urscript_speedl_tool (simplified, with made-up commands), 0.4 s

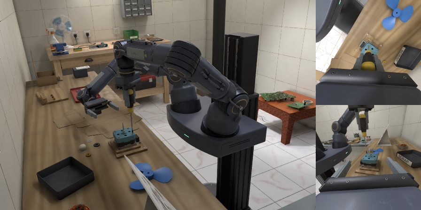R -277 509 1180, 65 7 -76, -76 0 -65, 110. L -138 410 1043, 0 100 0, -54 0 -84, 29. Base. Camera 640, -2 38 92, 100 5 0

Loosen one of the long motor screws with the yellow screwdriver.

right: speedl(in_tool([0.000, 0.000, 0.000, 0.00, 0.00, 0.00]), a=5)
right: rq_move(0)
left: speedl(in_tool([-0.006, -0.003, 0.001, 0.00, -0.01, -2.18]), a=5)
left: rq_move(254)
set_base([0.000, 0.000, 0.000])
